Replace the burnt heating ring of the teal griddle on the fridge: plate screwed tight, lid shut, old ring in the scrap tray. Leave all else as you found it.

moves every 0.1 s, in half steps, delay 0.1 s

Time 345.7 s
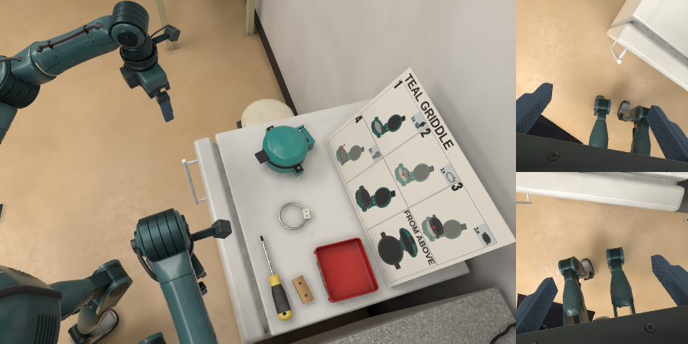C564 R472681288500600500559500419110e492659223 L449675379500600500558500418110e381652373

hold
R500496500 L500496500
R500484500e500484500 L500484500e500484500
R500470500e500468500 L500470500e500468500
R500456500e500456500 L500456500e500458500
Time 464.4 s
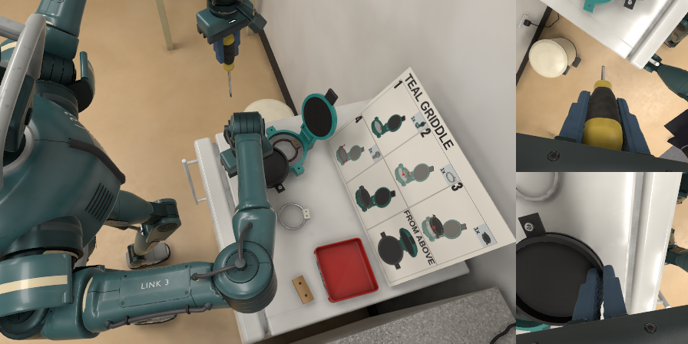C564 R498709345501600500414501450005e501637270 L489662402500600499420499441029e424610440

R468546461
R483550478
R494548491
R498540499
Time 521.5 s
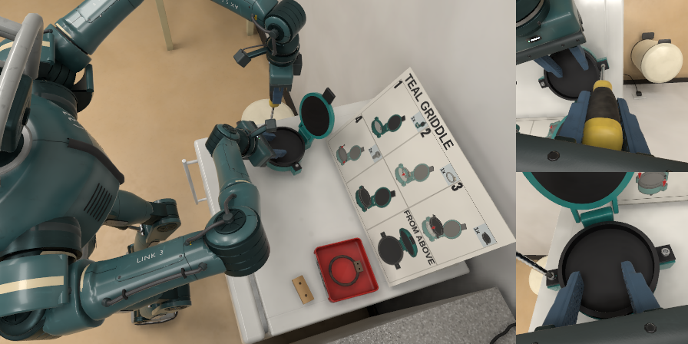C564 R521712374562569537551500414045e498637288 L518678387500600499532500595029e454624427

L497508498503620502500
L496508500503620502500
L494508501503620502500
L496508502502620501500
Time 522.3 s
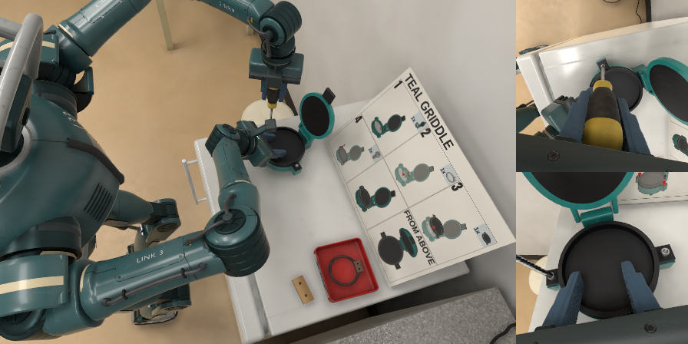C564 R521712374562569537551500414045e498637288 L516678386500600499593500465029e454629429

L497508508504620500500e500512504
L499508509503620499500e499512506
L498508511503612499500e499510506
L502508508502572501500
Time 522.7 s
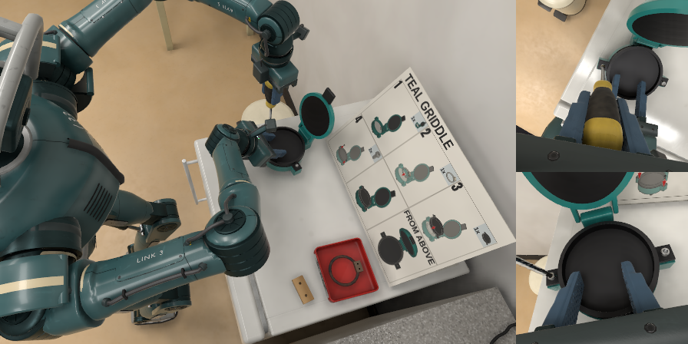C564 R521712374562569537551500414045e498637288 L515678387500600500536500407029e453631430

L503508507502528501500
hold
hold
L502500504
L502492504503492499500
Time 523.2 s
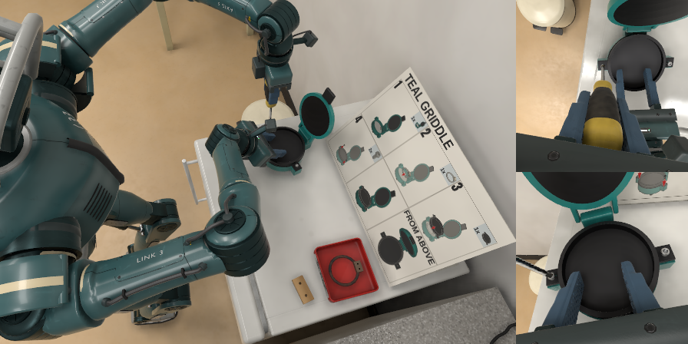C564 R521712374562569537551500414045e498637288 L515678387500600500524500403029e453631430

L504490500502452501500
L506494499500408500500
L506500494500386500500
L508500495500380500500e500484493
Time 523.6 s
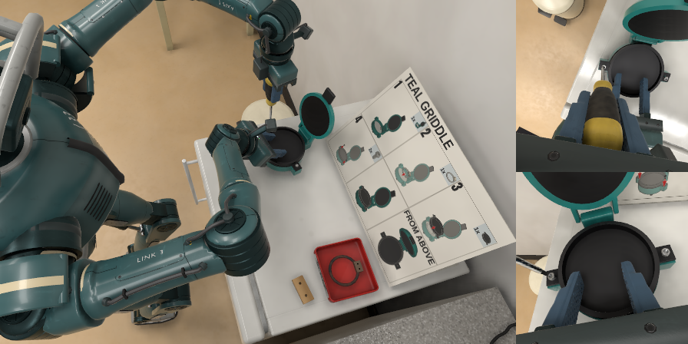C564 R521712374562569537551500414045e498637288 L515676387500600500563500423029e454630429

L508500498500380500500e500482493
L507500500498380499500
L509502501498380499500
L509502501500380500500
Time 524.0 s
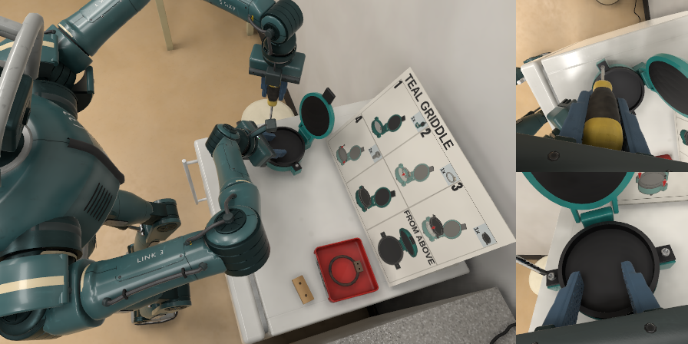C564 R521712374562569537551500414045e498637288 L517676386500600500600500509029e454627428

L510502504500380500500e500486493
L507500504500380500500e496484495
L506500506498380499500e498484496
L506500506498380499500
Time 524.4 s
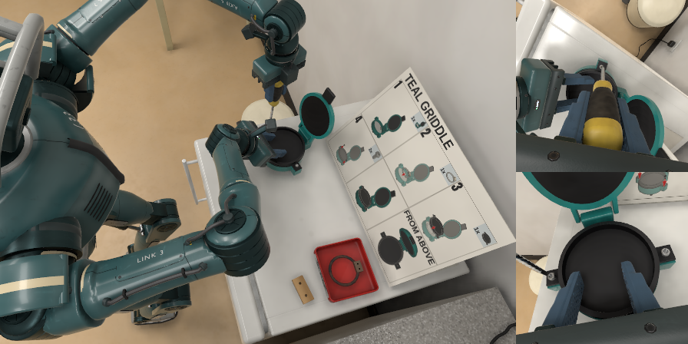C564 R521712374562569537551500414045e498637288 L518676387500600501566500575029e454624427

L505502508500378500500
L502502508500378500500
L500500507500380500500
L500500507499380502500e492482497
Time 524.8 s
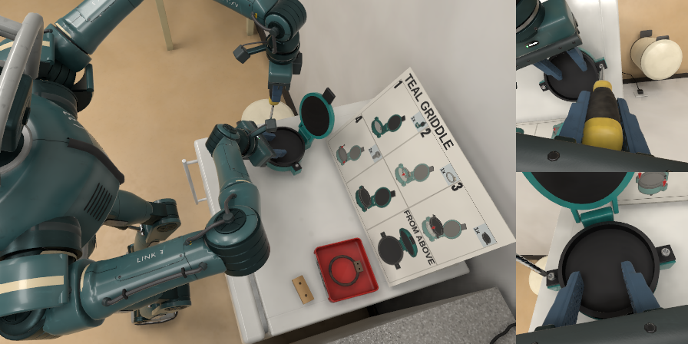C564 R521712374562569537551500414045e498637288 L518676388500600501485499599029e453622426

L499502506499380502500
L497502505500380500500
L497502505500380500500
L496500502498380499500e490478496
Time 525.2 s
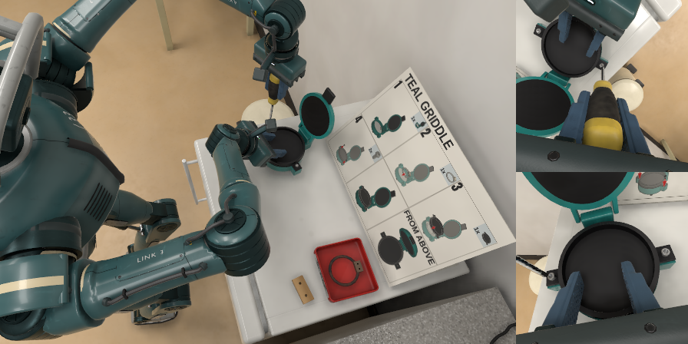C564 R521712374562569537551500414045e498637288 L517676389500600501415500553029e452619426

L494500501500380500500
L496500500500386500500
L499504502499426502500
L502506501
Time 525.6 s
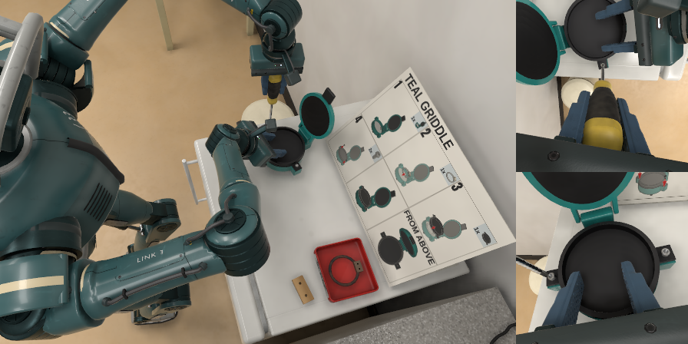C564 R521712374562569537551500414045e498637288 L516676389500600501403500474029e450615425

L502510501
L502514501500500500500
hold
hold
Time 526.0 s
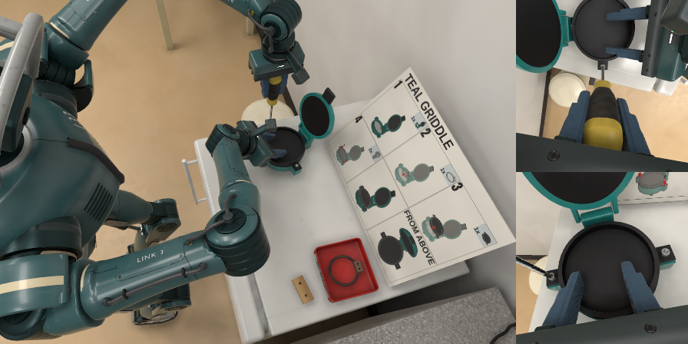C564 R521712374562569537551500414045e498637288 L516678389500600500405500469029e450615425

hold
L504506500502548501500
L508508503502596501500
L509508501500620500500
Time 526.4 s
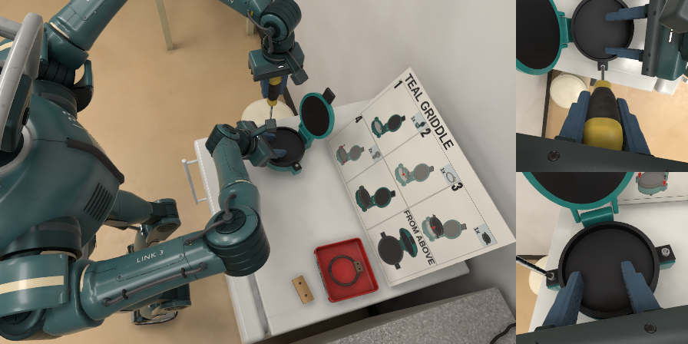C564 R521712374562569537551500414045e498637288 L516678389500600501400500490029e451617426

L509508501500622500500e507520504
L508508498500622500500e506516501
L507508497502622501500e507516500
L505510496502622501500e506516501
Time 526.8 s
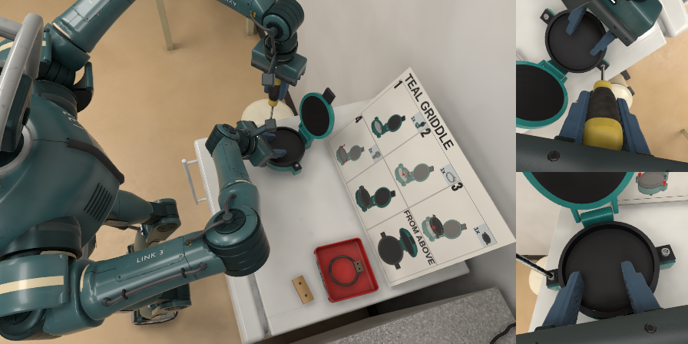C564 R521712374562569537551500414045e498637288 L518678389500600500428500569029e453621426

L504510498502622501500
L502510497502622501500
L502510497502624501500
L499510497502624501500
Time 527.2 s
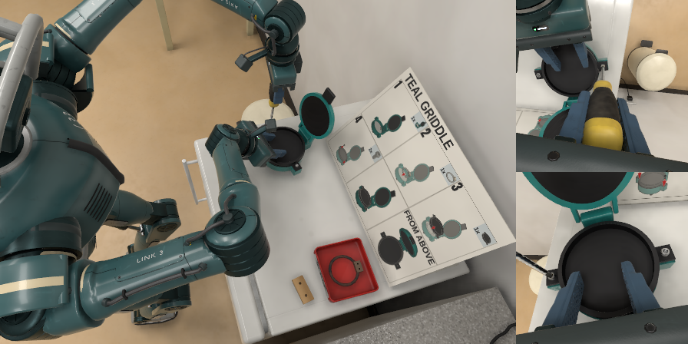C564 R521712374562569537551500414045e498637288 L518678387501600500506500600029e454624427

L498510499502622501500
L498510499502622501500e503510502
L496510500503622502500
L496510500503622502500
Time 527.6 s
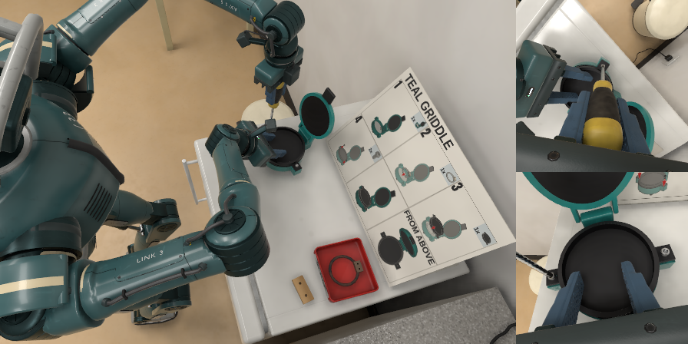C564 R521712374562569537551500414045e498637288 L517678386500600499581500559029e454626427

L496510502502622501500
L495510504502622501500
L494510506503622499500
L496510507503622499500e496508507
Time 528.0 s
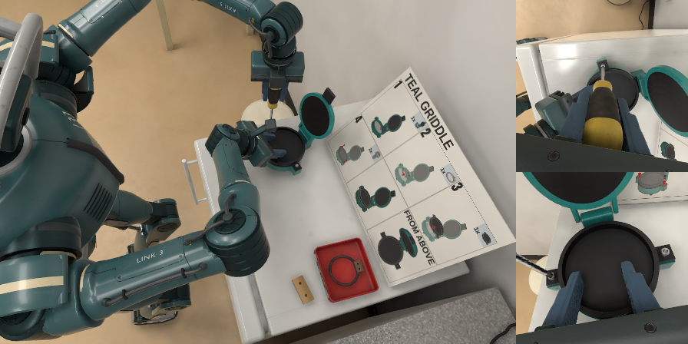C564 R521712374562569537551500414045e498637288 L516678386500600500597500477029e454629429

L497510508502622501500
L499510509502622501500
L499508509503614499500
L500502507503574499500
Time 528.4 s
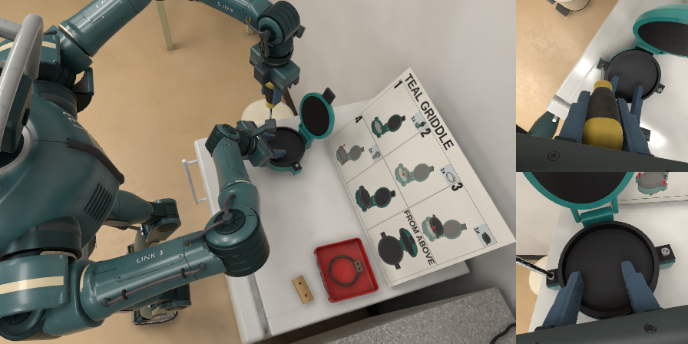C564 R521712374562569537551500414045e498637288 L515678387500600499546500411029e453631430

L504494505502522501500
R499522497 L504494500502458501500
R499520497 L506496499502410501500e503484492
L506500494500386500500
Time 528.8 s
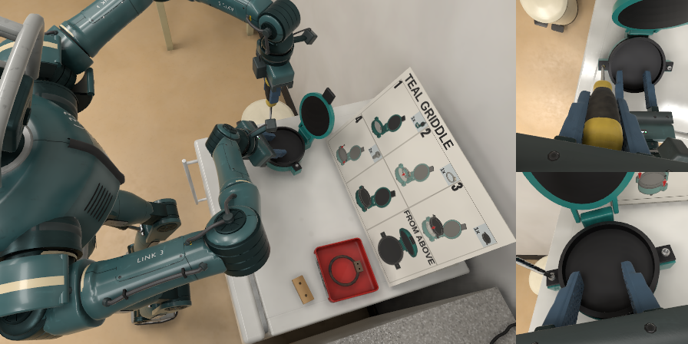C564 R521712374562569537551500414045e498637288 L515677387500600501546501411029e454630429

L508500495498380499500
L507500497498380499500
L508500498500380500500e500484493
L509502501500380500500
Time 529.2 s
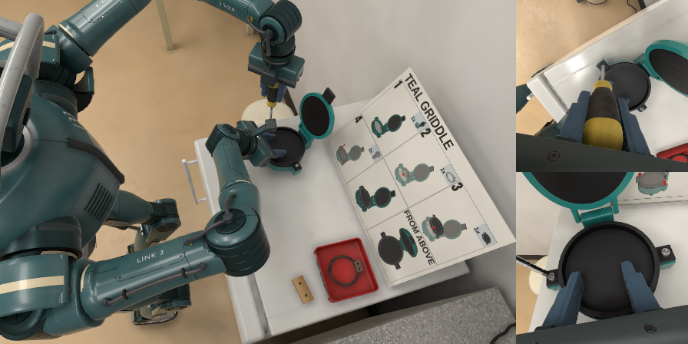C564 R521712374562569537551500414045e498637288 L516677386500600500597500477029e454628428

L511502502500380500500
L510500504498380499500
L507500504498380499500
L506502506500380500500e495484497
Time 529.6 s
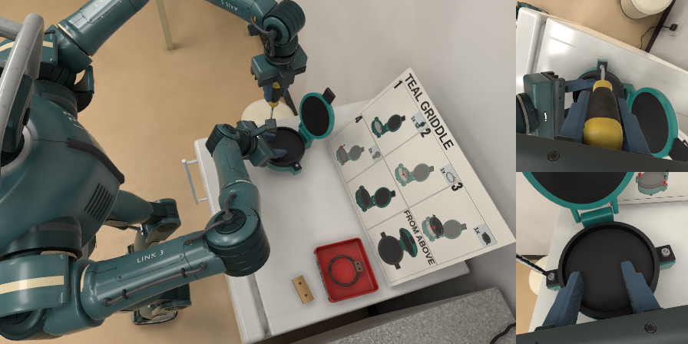C564 R521712374562569537551500414045e498637288 L518677386500600500581500559029e454626427

L505502508500380500500e497480493
L505500508500380500500
L502502508500378500500
L500502507498378499500
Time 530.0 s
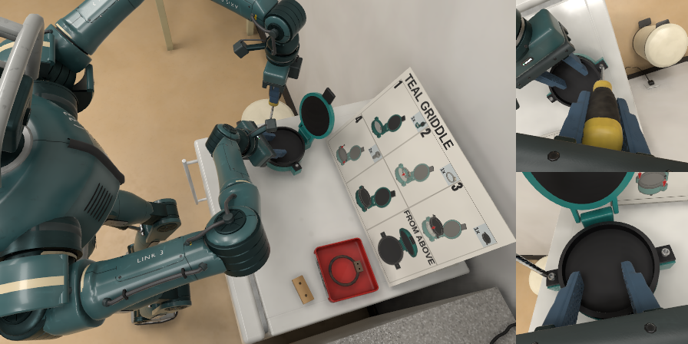C564 R521712374562569537551500414045e498637288 L518677388500600501496499600029e453622426

L500502507498380499500
L499500506499380502500e493480496
L498500503499380502500
L498500503500380500500
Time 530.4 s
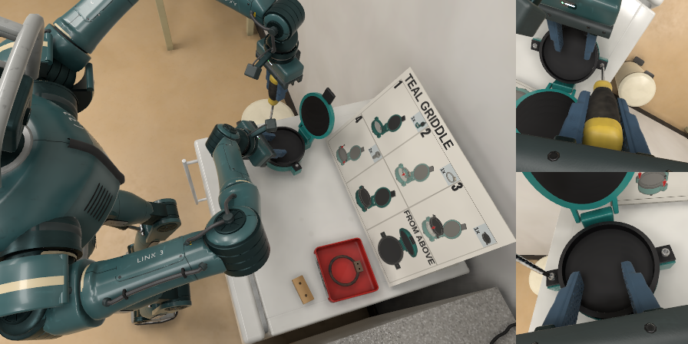C564 R521712374562569537551500414045e498637288 L517677389500600500421500562029e452619426

L495502504500380500500
L494502501499380502500
L496502500499388502500e493478493
L499508502500428500500
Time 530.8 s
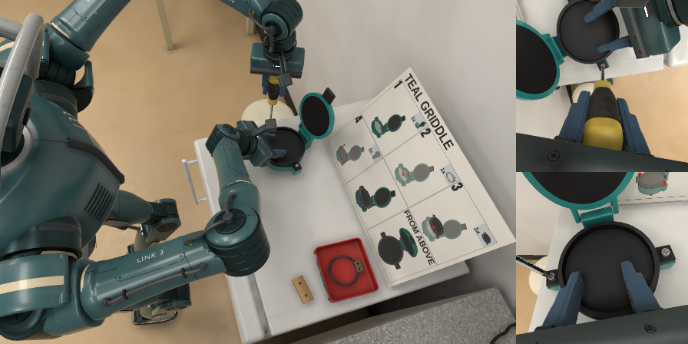C564 R521712374562569537551500414045e498637288 L516677389500600501400500491029e451615425

L502514501500472500500
L502514501500494500500
hold
hold
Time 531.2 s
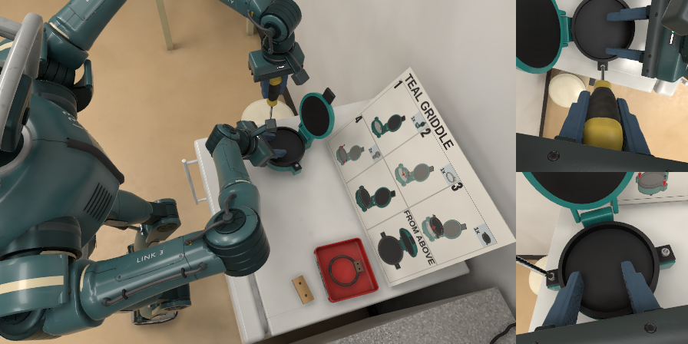C564 R521712374562569537551500414045e498637288 L516678389500600500405500469029e450615425

hold
L505508503500550500500
L508508503500598500500
L509508501502620501500
